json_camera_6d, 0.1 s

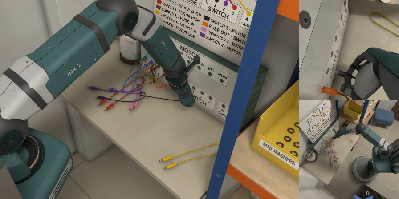R 134 -20 1240, 0 -7 100, 36 93 6, 0, tips 18 37 106, 19 58 108, 6 45 62. Base. Camera 1717, 1 -72 -70
{"arm": {"position": [0.134, -0.020, 1.240], "rotation": [0.931, -0.363, -0.027, 0.364, 0.929, 0.061], "gripper": 0.000, "thumb": [0.018, 0.037, 0.106], "index": [0.019, 0.058, 0.108], "middle": [0.006, 0.045, 0.062]}, "base": [0.000, 0.000, 0.000]}

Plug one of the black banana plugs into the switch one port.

{"arm": {"position": [0.136, -0.021, 1.243], "rotation": [0.903, -0.428, 0.017, 0.427, 0.902, 0.063], "gripper": 0.000, "thumb": [0.019, 0.045, 0.102], "index": [0.020, 0.050, 0.104], "middle": [0.006, 0.045, 0.062]}, "base": [0.000, 0.000, 0.000]}
